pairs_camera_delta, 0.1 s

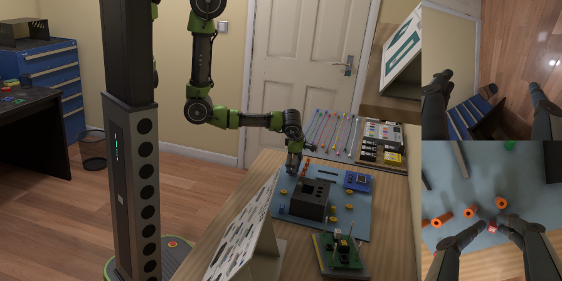R 336 122 1558, 1 94 34, -55 29 -78, 18, tips 0 -18 145, 12 17 146, -12 17 147. L -440 -200 2231, 16 41 90, -28 89 -36, 126, tips 0 75 145, 12 -74 147, -12 -74 147. Base. Camera 1620, 3 -91 -41

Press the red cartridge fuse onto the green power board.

R: position x=+0 y=+0 z=+0 rotation rx=+0.2 ry=+0.0 rz=-0.2 grip=-1 thumb thumb_x=+0 thumb_y=+2 thumb_z=+0 index index_x=+0 index_y=-2 index_z=+0 middle middle_x=+0 middle_y=-2 middle_z=+0 | L: position x=+0 y=+0 z=+0 | base forward=+0 left=+0 turn_left=+0.0
